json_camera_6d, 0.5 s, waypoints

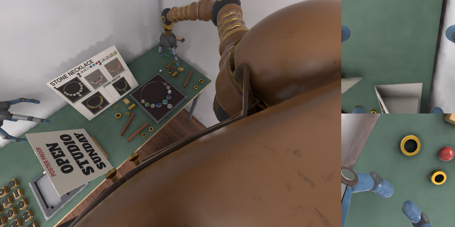R -19 -482 1039, -1 42 91, -84 49 -23, 25, tips 0 -23 163, 144 0 160, 0 22 162, -142 0 161. L -760 37 683, 14 26 96, -99 -4 16, 190, tips 0 105 179, 105 0 179, 0 -105 179, -105 0 179. Base. Camera 811, 0 -40 -92
{"right": {"position": [-0.019, -0.482, 1.039], "rotation": [0.537, 0.768, -0.349, -0.844, 0.486, -0.228], "gripper": 0.025, "thumb": [0.000, -0.023, 0.163], "index": [0.144, 0.000, 0.160], "middle": [0.000, 0.022, 0.162], "ring": [-0.142, 0.000, 0.161]}, "left": {"position": [-0.760, 0.037, 0.683], "rotation": [-0.078, 0.965, -0.250, -0.987, -0.039, 0.159], "gripper": 0.190, "thumb": [0.000, 0.105, 0.179], "index": [0.105, 0.000, 0.179], "middle": [0.000, -0.105, 0.179], "ring": [-0.105, 0.000, 0.179]}, "base": [0.000, 0.000, 0.000]}

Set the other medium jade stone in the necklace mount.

{"right": {"position": [-0.021, -0.509, 1.062], "rotation": [0.536, 0.774, -0.337, -0.844, 0.490, -0.216], "gripper": 0.025, "thumb": [0.000, -0.023, 0.163], "index": [0.147, 0.000, 0.157], "middle": [0.000, 0.022, 0.163], "ring": [-0.146, 0.000, 0.157]}, "left": {"position": [-0.760, 0.037, 0.683], "rotation": [-0.078, 0.965, -0.250, -0.986, -0.039, 0.160], "gripper": 0.190, "thumb": [0.000, 0.105, 0.179], "index": [0.105, 0.000, 0.179], "middle": [0.000, -0.105, 0.179], "ring": [-0.105, 0.000, 0.179]}, "base": [0.000, 0.000, -0.001]}
